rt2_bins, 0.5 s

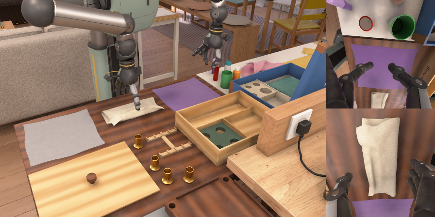R 355 -256 872, 0 1 -100, -97 25 0, 121, tips 0 -71 145, 23 68 147, 0 68 147, -23 68 147. L 452 160 925, -2 -9 -100, 97 -26 0, 30, tips 0 25 144, 23 -102 129, 0 -23 147, -23 -102 129. Base. Camera 1177 -901 1505, -58 60 -55, 72 70 0

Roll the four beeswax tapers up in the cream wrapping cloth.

0 127 128 105 128 128 126 32 128 130 128 128 126 128 128 126 128 128 128 128 128 128 128 128 128 128 194 128 128 128 128 128 128 128 128 128 128 128 128 128 128 128
